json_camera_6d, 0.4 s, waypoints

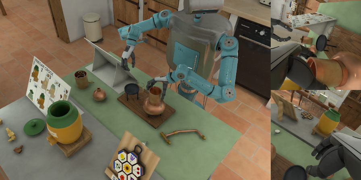R -31 -141 1422, 19 82 55, -69 50 -52, 28, tips 15 25 124, 22 69 125, 4 68 125. L 123 16 1373, -31 85 42, 72 50 -49, 92, tips 15 7 124, 21 -100 125, 4 -100 125. Base. Camera 1184, 0 -71 -71
{"right": {"position": [-0.031, -0.141, 1.422], "rotation": [0.697, 0.284, -0.658, -0.693, 0.504, -0.516], "gripper": 0.028, "thumb": [0.015, 0.025, 0.124], "index": [0.022, 0.069, 0.125], "middle": [0.004, 0.068, 0.125]}, "left": {"position": [0.123, 0.016, 1.373], "rotation": [0.624, -0.146, 0.767, 0.716, 0.501, -0.487], "gripper": 0.092, "thumb": [0.015, 0.007, 0.124], "index": [0.021, -0.100, 0.125], "middle": [0.004, -0.100, 0.125]}, "base": [0.000, 0.000, 0.000]}

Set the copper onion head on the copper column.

{"right": {"position": [-0.031, -0.141, 1.422], "rotation": [0.697, 0.284, -0.658, -0.693, 0.504, -0.516], "gripper": 0.028, "thumb": [0.015, 0.025, 0.124], "index": [0.022, 0.069, 0.125], "middle": [0.004, 0.068, 0.125]}, "left": {"position": [0.142, -0.034, 1.348], "rotation": [0.624, -0.146, 0.767, 0.716, 0.501, -0.487], "gripper": 0.092, "thumb": [0.016, 0.007, 0.124], "index": [0.021, -0.100, 0.125], "middle": [0.004, -0.100, 0.125]}, "base": [0.000, 0.000, 0.000]}
